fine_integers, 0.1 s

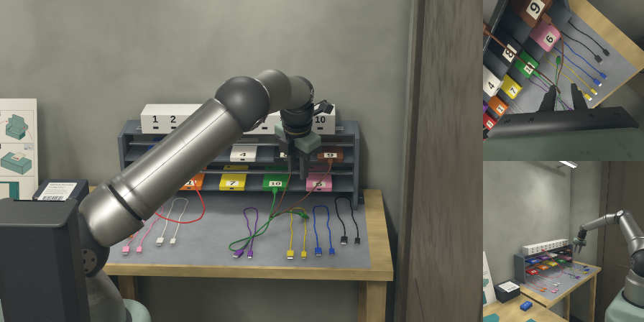R 621 -365 181, 28 -1 -96, -67 -71 -19, 29. Camera -1126 -412 978, 91 9 -40, 9 -100 -3
62079,-36486,18068,-27885,11424,-4044,2918

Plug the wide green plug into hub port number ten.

64182,-38656,16863,-27599,12022,-4235,2918
